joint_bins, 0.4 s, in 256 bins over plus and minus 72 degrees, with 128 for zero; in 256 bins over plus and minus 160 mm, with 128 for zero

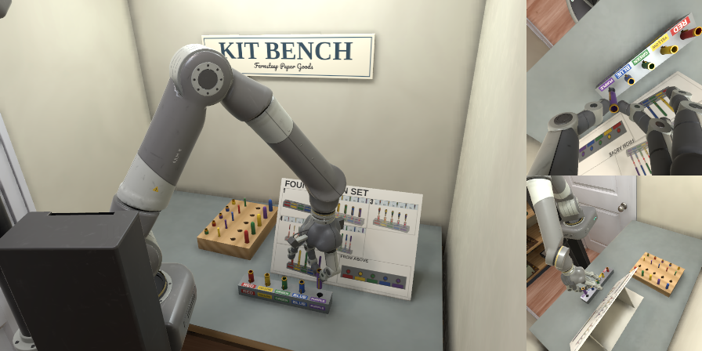R joints 59 26 -4 119 -2 43 -115, 288 -402 125, 5 5 -100, 84 54 7, 10, tips 0 -19 175, 30 95 176, 0 15 178, -30 95 176. Torso joints 799. Base. Camera -603 -364 875, 89 10 -45, 8 -100 -6

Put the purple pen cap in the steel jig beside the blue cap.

129 130 128 127 129 127 127 0 128 128 128 128 128 128 128 128 128 128 128 128 128 128 128 128
